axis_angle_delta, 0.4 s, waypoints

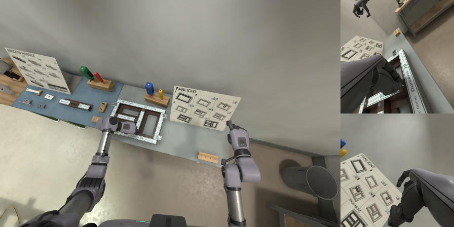R 402 -292 296, 61 -6 -79, 79 14 60, 31, tips 15 14 110, 24 78 111, 5 43 74, -11 40 66, -27 38 60. L 391 275 75, 9 -3 -99, -1 100 -3, 0, tips 15 -41 124, 21 -52 125, 5 -50 125, -11 -40 61, -27 -38 56. Base. Camera 216 4 944, 36 3 -93, 8 -100 0

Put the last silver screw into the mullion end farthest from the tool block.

right gripper: 3.1; thumb: 0.0 0.0 0.0; index: 0.0 0.0 0.0; middle: 0.0 0.0 0.0; ring: 0.0 0.0 -0.1; little: 0.0 0.0 -0.1
left position: -0.1 0.0 -0.5; thumb: 0.0 -0.4 -0.1; index: 0.0 0.1 0.0; middle: 0.0 0.2 -0.1; ring: 0.0 0.0 0.1; little: 0.0 0.0 0.0
